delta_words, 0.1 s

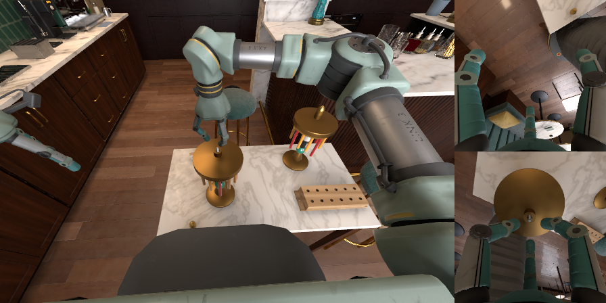R -34 376 376, 4 100 -5, 100 -4 4, 39, tips 0 -27 146, 24 14 147, -24 14 146. L -415 300 207, 0 100 0, 100 0 6, 142, tips 0 82 147, 71 -41 147, -71 -41 147. Base. Camera 760, 0 76 64, 100 0 0

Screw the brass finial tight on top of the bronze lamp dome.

R right 1 tipaway 0 close 1t500500500i500500500m500500500 L right 2 up 1 tipaway 0 B500513500
